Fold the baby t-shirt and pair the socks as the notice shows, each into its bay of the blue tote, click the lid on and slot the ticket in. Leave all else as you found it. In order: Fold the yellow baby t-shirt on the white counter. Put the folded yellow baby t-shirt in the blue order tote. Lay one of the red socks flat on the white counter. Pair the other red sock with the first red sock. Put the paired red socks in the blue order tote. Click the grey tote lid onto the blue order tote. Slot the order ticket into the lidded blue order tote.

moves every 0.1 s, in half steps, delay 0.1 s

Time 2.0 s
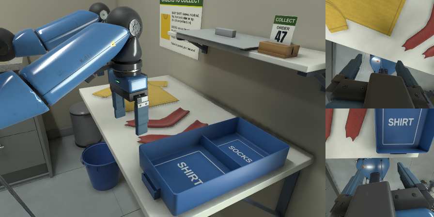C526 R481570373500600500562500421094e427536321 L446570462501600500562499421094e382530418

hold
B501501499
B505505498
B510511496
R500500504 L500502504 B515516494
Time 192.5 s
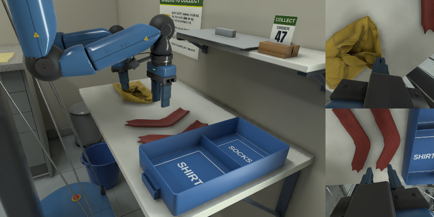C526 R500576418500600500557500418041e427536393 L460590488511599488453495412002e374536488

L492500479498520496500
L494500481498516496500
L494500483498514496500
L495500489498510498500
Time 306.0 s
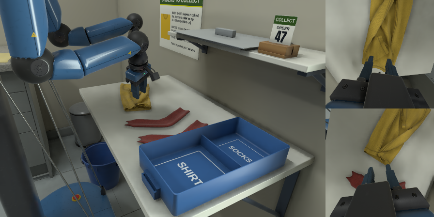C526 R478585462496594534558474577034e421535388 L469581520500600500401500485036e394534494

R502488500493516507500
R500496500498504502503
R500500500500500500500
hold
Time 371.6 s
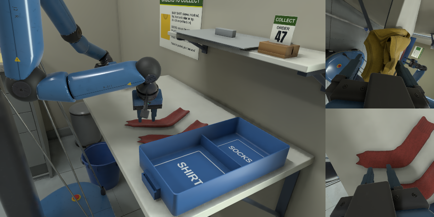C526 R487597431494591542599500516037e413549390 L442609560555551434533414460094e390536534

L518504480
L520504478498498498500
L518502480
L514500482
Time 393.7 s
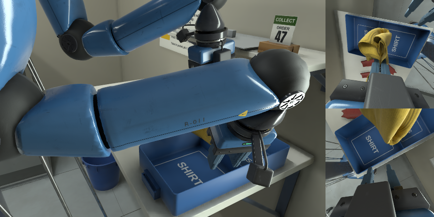C526 R532573342494590542599500516037e457525302 L532552378515598508413517454007e450521393

hold
hold
hold
hold
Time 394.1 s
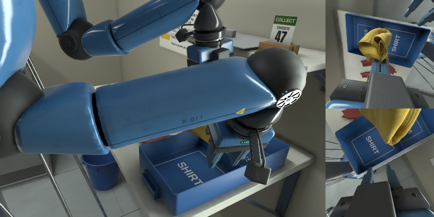C526 R532573343494591542599500516037e457525303 L532552379515598508413517454007e450521393

hold
hold
R502498502500498500500 L498504502502500498500
R506498499500494500504 L500510500504502496500
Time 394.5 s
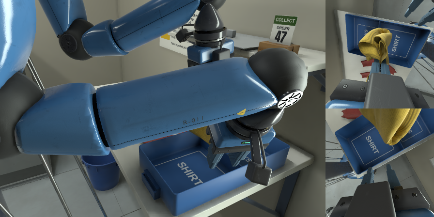C526 R532573343494591542599500516037e457525302 L532552379516598508413518454007e450521393

R508498497498494500500 L502512498503502494500
R510498497498492500508 L502514500503502494500
R510498499498492498500 L500516500505502491500
R510496501498492498512 L500518500505502491500
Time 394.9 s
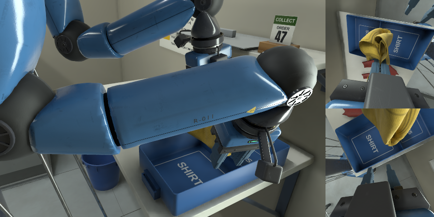C526 R534573342491591541598500521042e460526303 L532556379520597510413523456007e448522393

R510496501500490500500 L500518500505502491500
R512496499500490500504 L500518500505502491500
R512496499498490500500 L500520500507502489500
R512498499498490500504 L500520500507502489500
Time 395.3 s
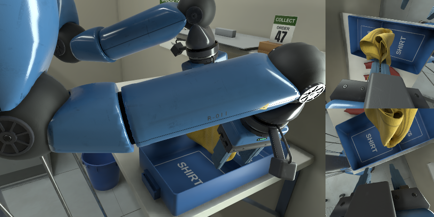C526 R536572342489591539596500528053e464526304 L532560379527595514414530458007e444523394

R514498498498490498500 L500520500507502491500
R514496498498490498504 L500520500505502491500
R512496499498490500500 L500520502505502489500
R512496499498490500504 L500518500505502489500
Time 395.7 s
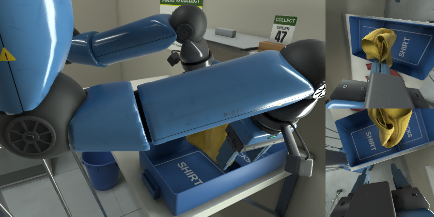C526 R539572342487592537594499535061e469526305 L533564379534592518416538461007e439524394

R510496499498490500500 L500518500505502491500
R512496499498490498503 L500518500505502491500
R510498499498492498500 L500516500505502491500
R508498499500492500500 L500514500505502493500
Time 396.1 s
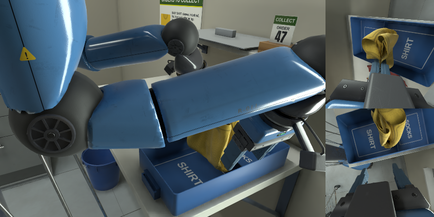C526 R542571342484593534591500542068e473526306 L533569379540589521419545463007e435525395

R508498499500492500500 L500512500505502493500
R508498499498494500500 L500512500503502494500
hold
R500498500500500500503
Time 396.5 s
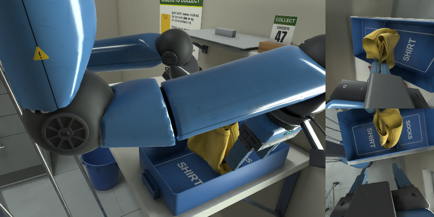C526 R544571342482593533588500547068e476526306 L533571379544587523420550466007e433525396

hold
hold
R500500500
hold
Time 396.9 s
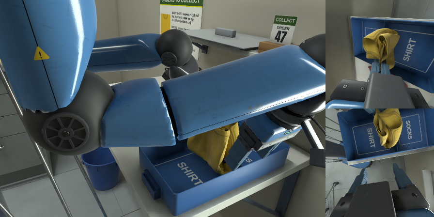C526 R543571342482593533588500547071e476526306 L533571379544587523420550466007e433526396

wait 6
R502500502 L504500502 B499500500
R506500503 L506500503 B497500500
R511498505 L511498505 B494500500
R513498507 L513498507 B492500500
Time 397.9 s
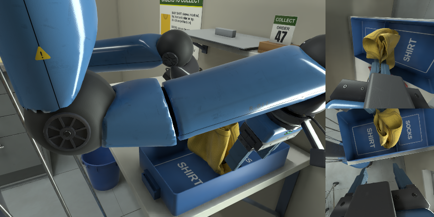C526 R544571342482593533588500547071e476526306 L533572379544587523420550466007e433525395

R513500509 L515498508 B490500500
R517500510 L517498510 B489500500
R523498511 L521498512 B487500500
R526498513 L526498513 B486500500
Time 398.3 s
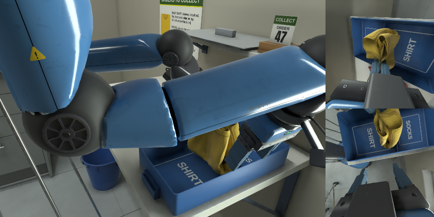C526 R544571342482593533588500547071e477526305 L533571379544587523420550466007e432525393

R526498513 L526500513 B485500500
R526500513 L526500513 B485500500
R526500515 L526498513 B484500500
R526498515 L526498515 B485500500
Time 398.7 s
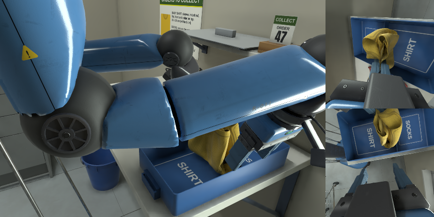C526 R544571342482593533588500547071e477525304 L533572379544587523420550466007e431524389

R526498513 L524500513 B486500500
R523500511 L524498513 B486500500
R523500511 L522500514 B487500500
R519500510 L519498510 B489500500
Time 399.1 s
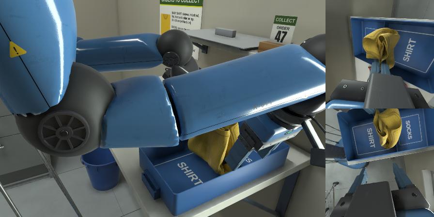C526 R544571342482593533588500547071e477524302 L533572379544587523420550466007e430523386

R515498508 L515498508 B491500500
R511500509 L513500507 B493500500
R509500507 L509500505 B495500500
R506500503 L506500503
